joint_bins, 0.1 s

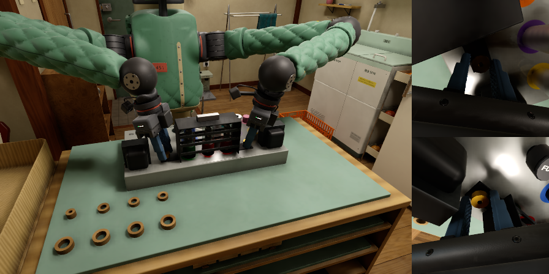R joints 117 41 -115 114 -77 62 10, 729 -93 84, 13 20 -97, -84 54 0, 28. L joints 107 46 -104 107 113 -78 -65, 728 149 82, -13 -21 -97, -84 54 -1, 29. Torso joints 488. Base. Camera 1303 -129 470, -83 22 -51, 25 97 0

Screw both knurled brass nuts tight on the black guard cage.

123 129 133 124 135 133 90 86 131 130 125 132 124 136 163 90 129 128 128 128
